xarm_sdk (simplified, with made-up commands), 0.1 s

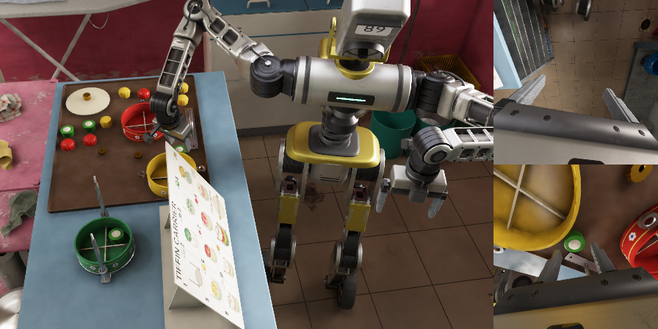R 26 -488 48, -23 11 -97, -43 -90 0, 55. L 379 137 265, 0 0 -100, 0 100 0, 110. Base. Camera 1161 -170 1189, -68 -6 -73, -12 99 3
right.set_servo_cartesian([26.1, -487.5, 47.8, -179.9, 14.9, -25.2])
right.set_gripper_position(425)
left.set_servo_cartesian([379.2, 137.4, 265.1, -179.9, 0.1, -179.9])
left.set_gripper_position(850)
base.move(0.0, 0.0, 0.0)

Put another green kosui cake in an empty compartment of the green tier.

right.set_servo_cartesian([26.1, -487.5, 44.8, -179.9, 15.0, -25.2])
left.set_servo_cartesian([379.3, 137.2, 265.2, -180.0, 0.1, -179.9])
base.move(0.0, -0.1, 0.0)
